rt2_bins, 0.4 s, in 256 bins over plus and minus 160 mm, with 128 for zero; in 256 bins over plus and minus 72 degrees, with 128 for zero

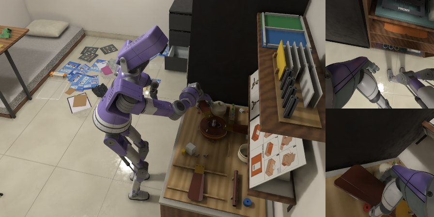R 525 169 860, -5 -4 -100, 96 26 -6, 73, tips 15 1 124, 21 90 125, 4 89 125, -12 89 122. L 122 312 681, -59 -53 -61, -65 -12 75, 96, tips 15 12 123, 21 -106 124, 4 -106 125, -13 -107 122. Base. Camera 219 -1171 2181, 0 71 -71, 100 -2 -1

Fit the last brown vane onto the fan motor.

0 128 128 128 128 128 128 22 128 123 128 128 134 128 128 134 128 128 134 128 128 128 128 128 128 128 0 128 128 128 128 128 128 128 128 128 128 128 128 128 128 128
